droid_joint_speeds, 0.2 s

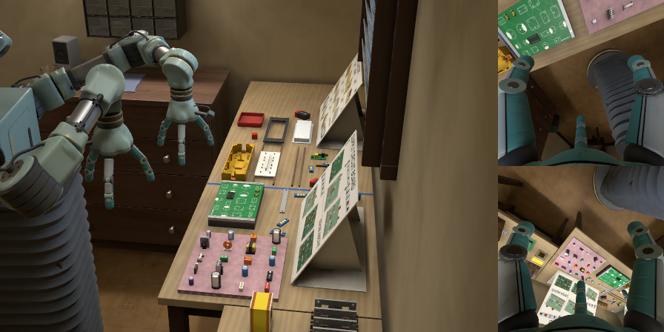R joints 111 48 -76 114 -120 144 106, 389 -233 316, 0 0 -100, 0 100 0, 142, tips 0 -82 147, 71 41 147, -71 41 147. L joints 112 26 -97 91 -107 113 -63, 509 113 244, 0 0 -100, 0 -100 0, 142, tips 0 82 147, 71 -41 147, -71 -41 147. Torso joints 296. Base. Camera 680 -1451 984, 1 89 -46, 100 -1 0

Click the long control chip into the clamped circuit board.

[0.01, 0.01, 0.02, 0.03, 0.01, 0.01, 0.03, 0.00, 0.000, 0.000, 0.000, 0.000, 0.000, 0.000, 0.000, 0.000, 0.000, 0.01, 0.02, 0.01, 0.04, 0.00, 0.00, 0.03, 0.00, 0.000, 0.000, 0.000, 0.000, 0.000, 0.000, 0.000, 0.000, 0.000, 0.000, 0.213, -0.146, -0.18]
